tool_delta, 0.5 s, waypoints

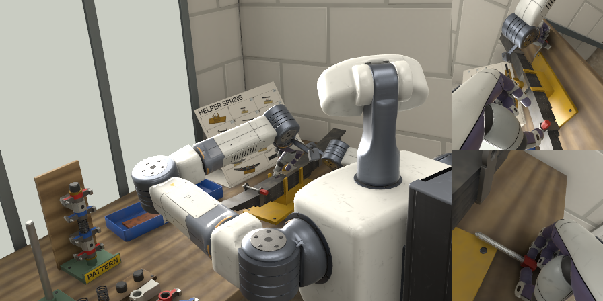R 308 804 1507, -15 98 14, 70 0 72, 3, tips 18 33 105, 19 58 106, 6 44 71, -10 40 64, -21 39 57. L 102 581 1240, -34 89 31, -66 1 -75, 22, tips 15 -21 125, 15 -73 126, 7 -44 74, -10 -40 66, -22 -39 59. Base. Camera 1598, -3 38 92, 100 9 0

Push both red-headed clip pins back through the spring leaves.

R500501501500500499497t501509496i501492497m500500494r500500494l500500496 L500500500500500500499t500500500i500500500m500500500r500499499l500500500 B500500500
